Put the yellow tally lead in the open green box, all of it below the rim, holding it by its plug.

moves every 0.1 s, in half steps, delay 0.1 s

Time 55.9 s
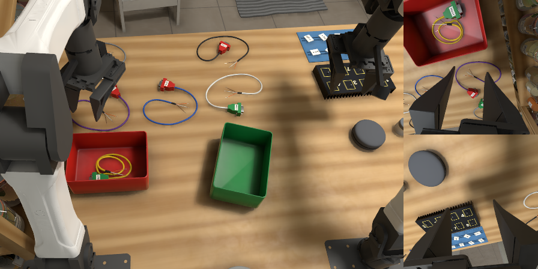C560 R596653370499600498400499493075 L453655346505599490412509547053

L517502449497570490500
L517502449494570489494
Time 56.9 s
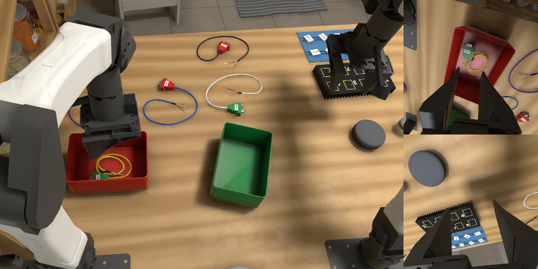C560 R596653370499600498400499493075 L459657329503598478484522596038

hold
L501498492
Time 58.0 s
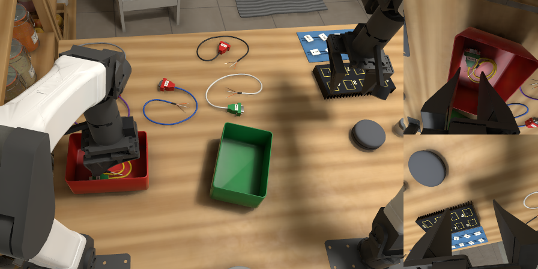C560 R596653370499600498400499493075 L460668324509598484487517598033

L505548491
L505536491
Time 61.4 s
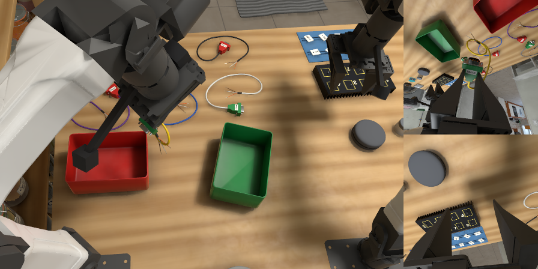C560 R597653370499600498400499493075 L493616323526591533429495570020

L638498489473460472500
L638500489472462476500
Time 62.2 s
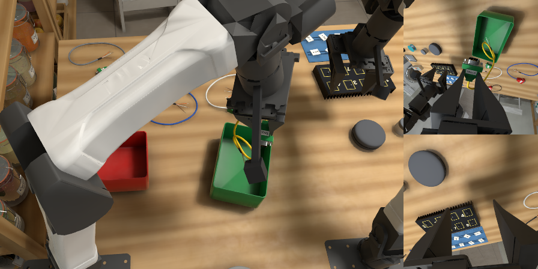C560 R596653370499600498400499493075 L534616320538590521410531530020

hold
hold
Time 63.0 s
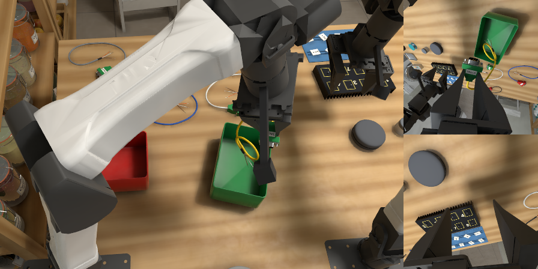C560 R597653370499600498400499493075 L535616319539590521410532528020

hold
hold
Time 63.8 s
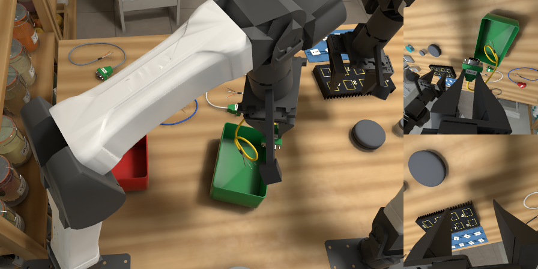C560 R596653370499600498400499493075 L538620320535592519408530527020

L507606509484498531500
L498612510484498531500
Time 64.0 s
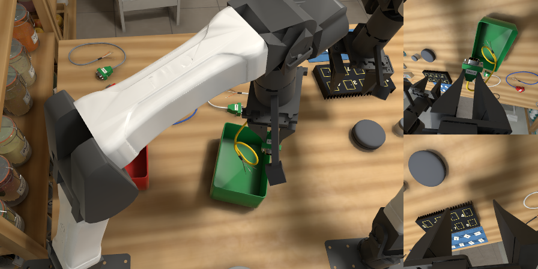C560 R596653370499600498400499493075 L539627321529595515406524526020

L490612514484498531500
L482610513486500528500
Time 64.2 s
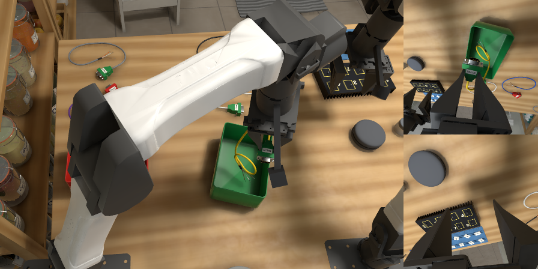C560 R597653370499600498400499493075 L539637322519598510404516524020

L479610519488500526500
L480608517489500520500
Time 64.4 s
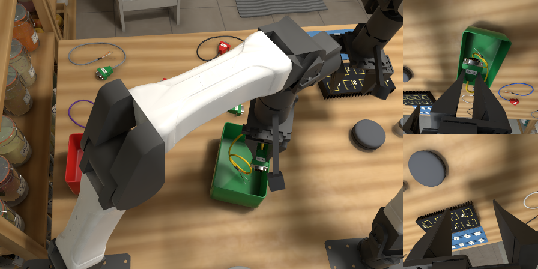C560 R597653370499600498400499493075 L538646322511599506403509524020

L486606514492500515500
L489604508
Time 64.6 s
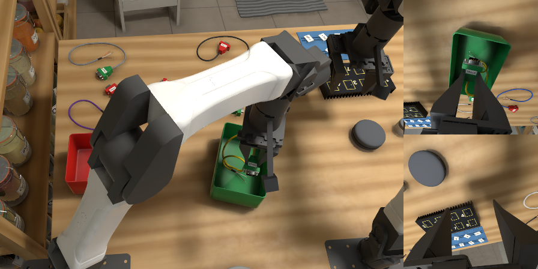C560 R597653370499600498400499493075 L536656324504600502403504523020

L492600503
L490588501
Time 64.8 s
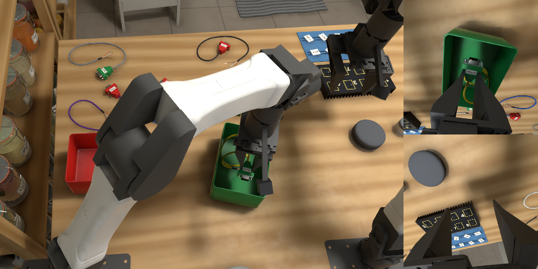C560 R596653370499600498400499493075 L536664324502600501403502523020

L488574504499500506500
L488556504
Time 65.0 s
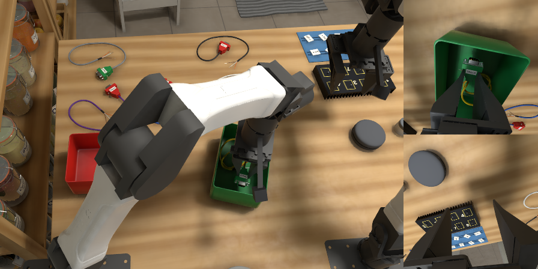C560 R597653370499600498400499493075 L536672324502600501403502523020

L490540503
hold
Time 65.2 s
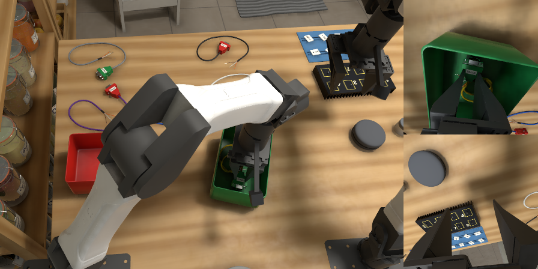C560 R597653370499600498400499493075 L535677324501600501403501523020

L490522501
hold
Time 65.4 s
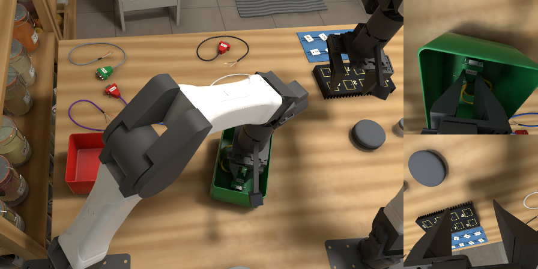C560 R596653370499600498400499493075 L535677324501600500403501523020

hold
L490522501499502504514
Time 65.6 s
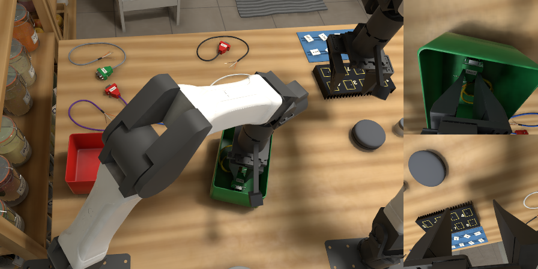C560 R597653370499600498400499493075 L535677324501600501403501523020

hold
hold
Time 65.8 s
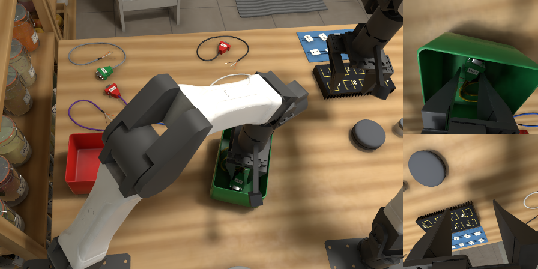C560 R596653370499600498400499493075 L535677324501600500403501523034

hold
L492512503
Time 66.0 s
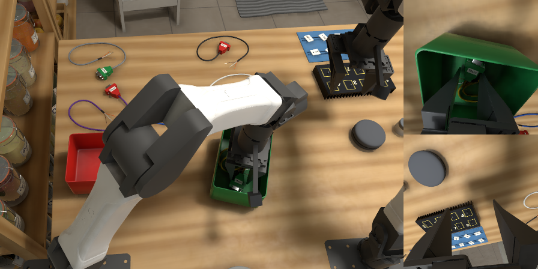C560 R596653370499600498400499493075 L535678324501600500403500523034

L492502503
L494482503
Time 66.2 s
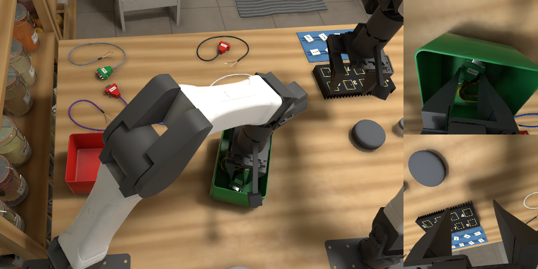C560 R597653370499600498400499493075 L535678324500600500403500523034

L497456505500500502500
L501428506
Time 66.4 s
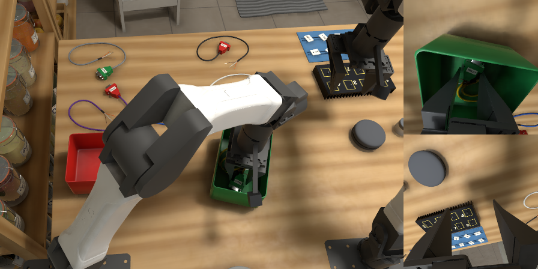C560 R597653370499600498400499493075 L534677324499600499403500523034

L503410506504500497500
L498398502505500495514
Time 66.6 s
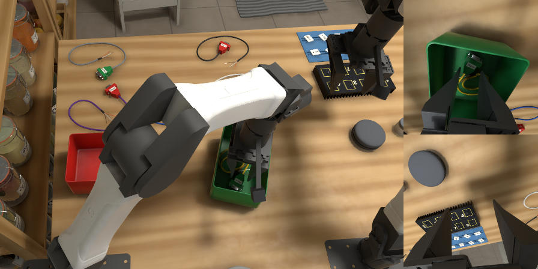C560 R597653370499600498400499493075 L534670324498600499403499523034

L490392498507500493500
L481394493507500491531
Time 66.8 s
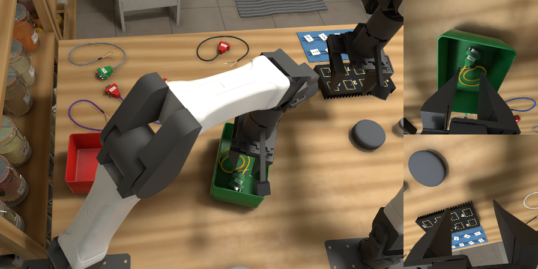C560 R596653370499600498400499493075 L534662324499600499403499523046

L476400485506500489500
L473416484507500491508
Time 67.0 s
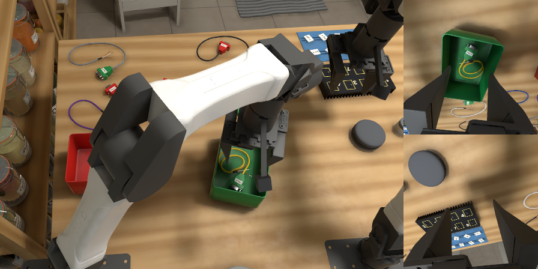C560 R597653370499600498400499493075 L532654323502600501403501523067

L478436487507500491500
L485458492
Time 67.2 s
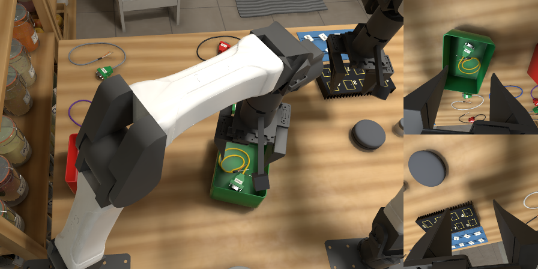C560 R597653370499600498400499493075 L530647321504600502403503523075

L491474495
hold
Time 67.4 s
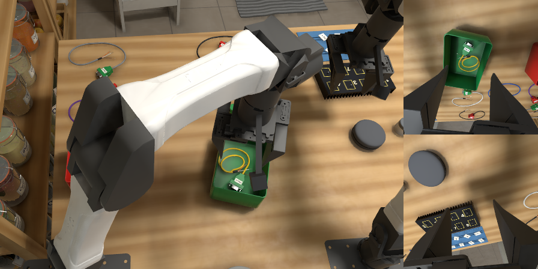C560 R596653370499600498400499493075 L529645321505600504403505523075

hold
hold
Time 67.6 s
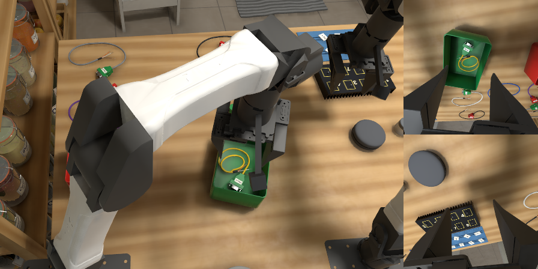C560 R596653370499600498400499493075 L529644321505600504403504523075

hold
hold
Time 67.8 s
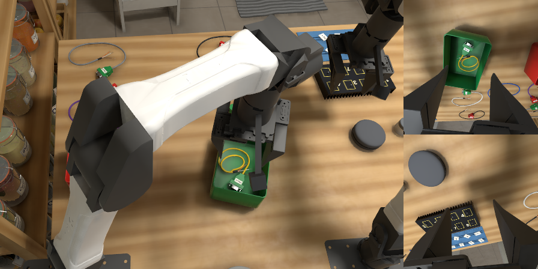C560 R596653370499600498400499493075 L529645321505600504403504523075

hold
hold
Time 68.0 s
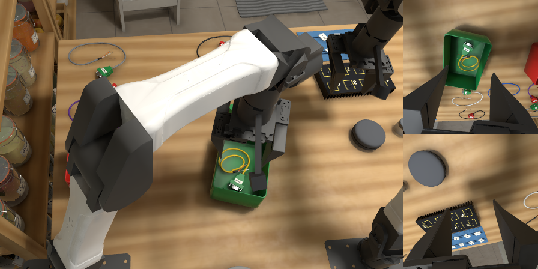C560 R596653370499600498400499493075 L529645321505600504403504523075

hold
hold
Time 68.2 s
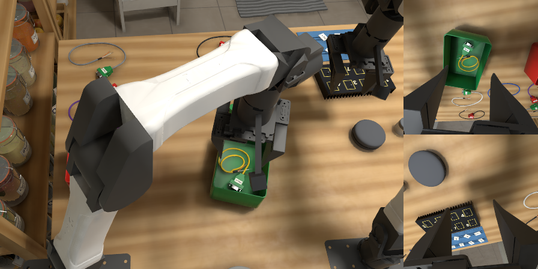C560 R596653370499600498400499493075 L529645321505600504403504523075

done
